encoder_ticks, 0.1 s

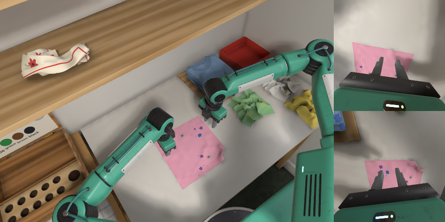R joints 108 35 -106 112 102 -80 -24, 519 -119 88, -1 1 -100, -99 -13 1, 35. L joints 88 35 -81 111 92 -98 -15, 520 112 89, -1 0 -100, 100 -2 -1, 35. Torso joints 474. Base. Camera 134 279 938, 52 -26 -81, -53 -84 -7
3276,2449,847,3318,3212,1139,1772,35,3050,2446,1123,3311,3090,935,1875,35,474,0,0,2048

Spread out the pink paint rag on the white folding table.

3265,2436,833,3253,3206,1150,1773,35,3044,2417,1114,3230,3066,944,1820,35,473,0,0,2048
